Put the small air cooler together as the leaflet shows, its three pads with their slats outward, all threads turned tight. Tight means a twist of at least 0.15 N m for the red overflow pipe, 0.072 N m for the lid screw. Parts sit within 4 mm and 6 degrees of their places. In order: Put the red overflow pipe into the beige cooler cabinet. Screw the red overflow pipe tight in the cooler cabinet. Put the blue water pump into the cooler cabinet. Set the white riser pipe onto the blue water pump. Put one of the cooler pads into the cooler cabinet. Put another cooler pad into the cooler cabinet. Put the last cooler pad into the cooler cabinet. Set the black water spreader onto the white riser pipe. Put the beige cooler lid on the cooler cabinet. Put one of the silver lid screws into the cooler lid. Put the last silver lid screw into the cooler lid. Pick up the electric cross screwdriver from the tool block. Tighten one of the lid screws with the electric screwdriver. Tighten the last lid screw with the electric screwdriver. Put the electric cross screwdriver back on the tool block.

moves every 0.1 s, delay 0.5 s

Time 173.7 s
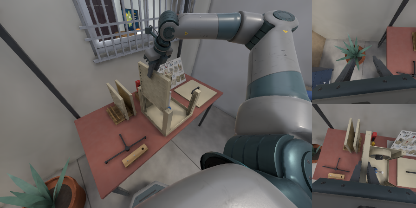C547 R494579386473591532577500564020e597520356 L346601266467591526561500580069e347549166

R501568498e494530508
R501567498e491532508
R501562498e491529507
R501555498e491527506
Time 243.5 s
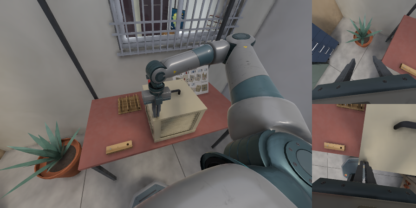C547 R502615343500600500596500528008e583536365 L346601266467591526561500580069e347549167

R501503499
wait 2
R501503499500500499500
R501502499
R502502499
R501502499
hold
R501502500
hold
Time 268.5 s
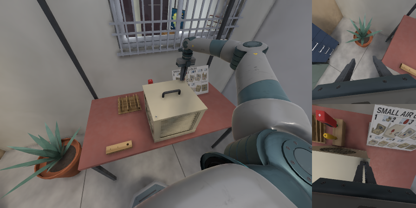C547 R554617436499600501596501527008e596542361 L346601266467591526561500580069e347549166

hold
R501495499
R501486499
R501477499
R500473499
R500477498
R500485499
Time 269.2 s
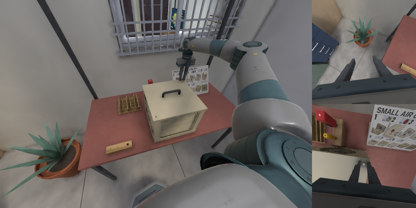C547 R555617436499600501596501527024e596542361 L345601266467591526561500580069e347549166

hold
hold
hold
hold
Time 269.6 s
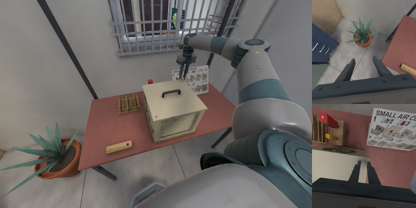C547 R555611436499600501596501527024e596539361 L345601266467591526561500580069e347549166

B500497502
B499490509
B497478519
B495466529
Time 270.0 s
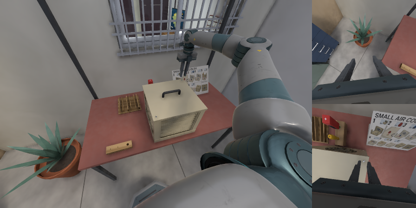C547 R555608436499600501596501527024e596538361 L345601266467591526561500580069e347549166

B495456538
B494447546
R501501500 B494440552
B493435557
B494432559
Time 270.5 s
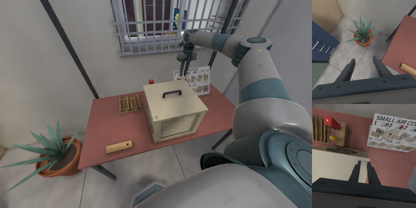C547 R555607436500600501596500527024e597538361 L346601266467591526561500579069e348549167

B493431560
B494432559
B494435556
B494441551
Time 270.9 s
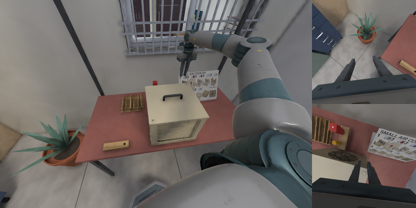C547 R555608436499600501596500527024e596538361 L346601266467591526561500579069e347549167

B494449545
B495458537
B496468528
B497480518
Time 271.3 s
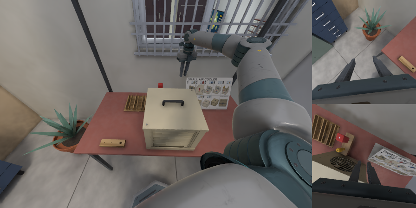C547 R554608436499600501596501527024e596538361 L345601266466591526561500579069e347549166

hold
hold
hold
R492505498500503500505 B500499501
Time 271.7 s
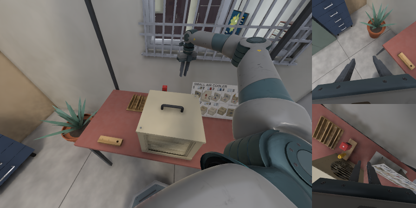C547 R554608435499600500596501527024e595538361 L345600266466591526561500580069e346549166

R486512499500507500517
R474522499500513500500
R462530499500518500514
R451537498500522500500
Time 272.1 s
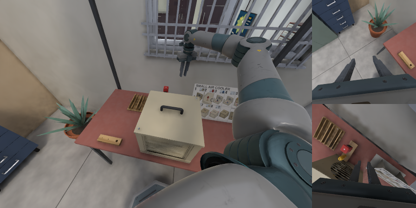C547 R554608435499600500596501527024e596538361 L345601266466591526561500580069e347549166

R445541498500525500510
R446541498500525500500
R451538497500522500505
R461530498500518500500
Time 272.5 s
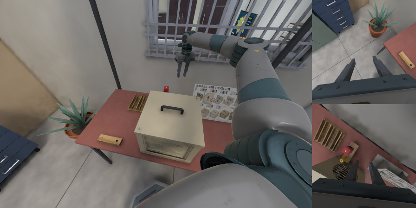C547 R551610435499600500598501522041e593539362 L345600266466591526561500580069e346549166

R471522498500513500500
R483513498500508500500
R492507499
R498503499
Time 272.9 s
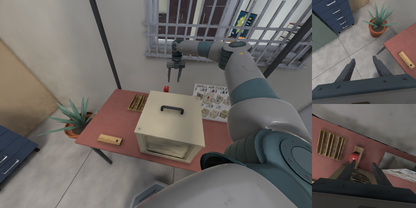C547 R535622435500600500600500497065e583544366 L346601266467591526561500580069e347549167

hold
hold
hold
hold
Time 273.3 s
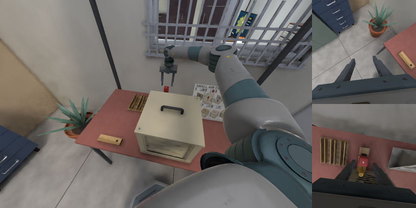C547 R524630435500600500598500480070e575547368 L346601266467591526561500580069e347549166

hold
R501500499
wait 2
R502511499
R502522499
R503538498501501500500
R503548499
R503552499
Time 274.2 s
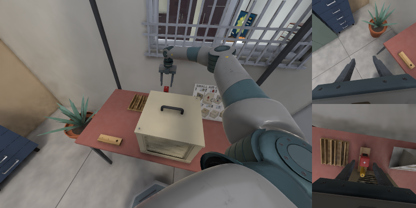C547 R524631435500600500598500479070e574548368 L346601266467591526561500580069e347549166

R502550499e492524500
R501541499e492519500
R500531499e492513500
R500522499
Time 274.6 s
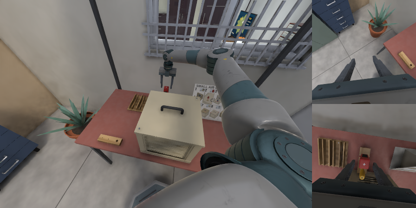C547 R524638435500600500598500478070e574550369 L346601266467591526561500580069e347549166

R501516499
R501511499
hold
hold
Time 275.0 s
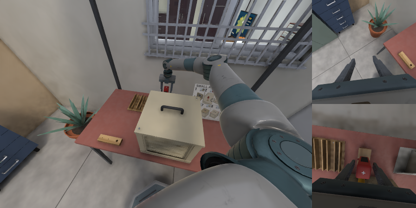C547 R525651435500600500598500478070e572558369 L346601266467591526561500580069e347549166

R500501499500500501460
R500500499500500501460
R501500500500500500460
R501500500500500500460
